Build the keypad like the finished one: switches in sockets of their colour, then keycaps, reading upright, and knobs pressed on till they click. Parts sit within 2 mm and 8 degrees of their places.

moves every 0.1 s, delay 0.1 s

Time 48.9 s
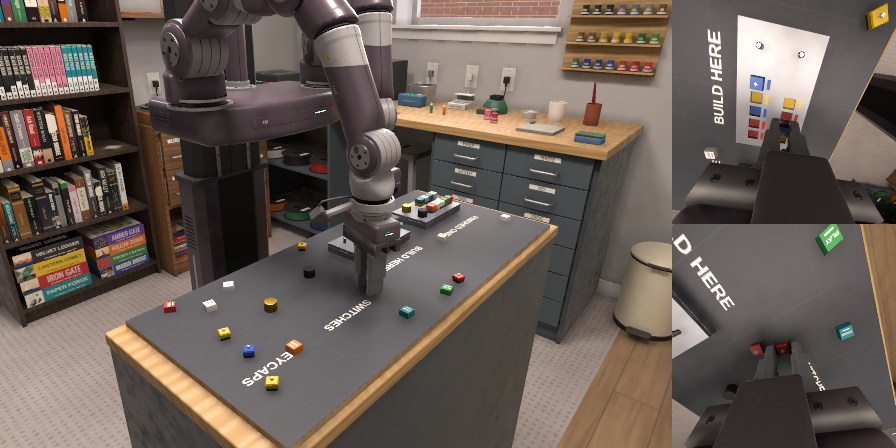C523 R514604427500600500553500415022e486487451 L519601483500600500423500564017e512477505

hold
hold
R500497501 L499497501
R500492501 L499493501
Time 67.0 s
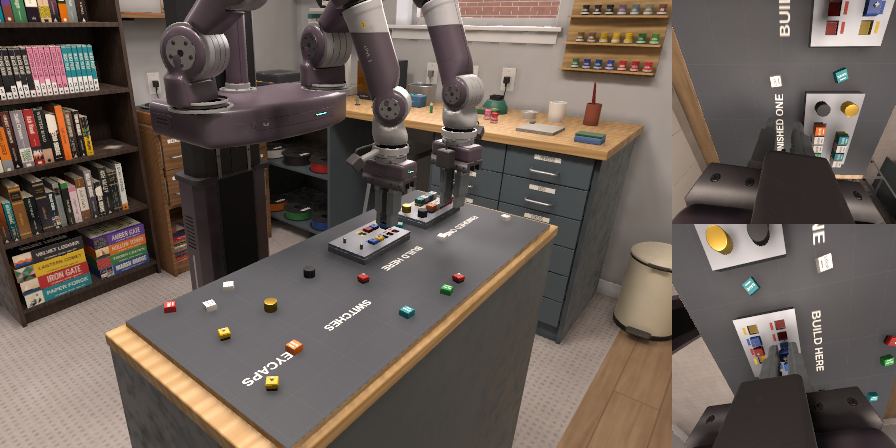C523 R525595474500600500576500435014e494475482 L561592494500600500437500577024e536474521

R499499500
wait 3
R499501500
R499504500
R499508500
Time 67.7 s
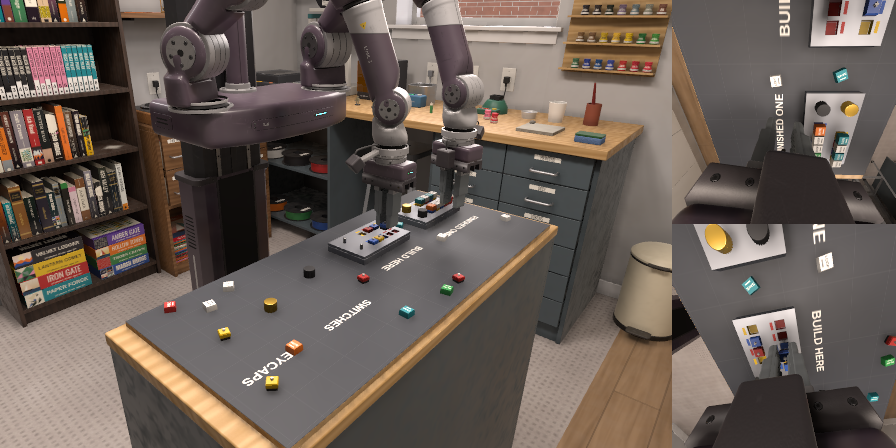C523 R525596474500600500576500435014e494476481 L561592494500600500437500577024e536474521

R499510500
R499509500
R499507500
R500505500
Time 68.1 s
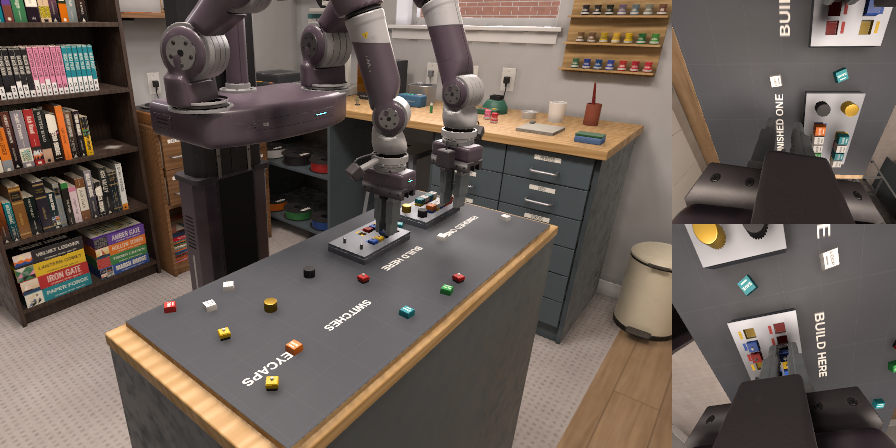C523 R525599474500600500576500435014e496479481 L561592494500600500437500577024e536474521

R499504501
R499504500
hold
hold
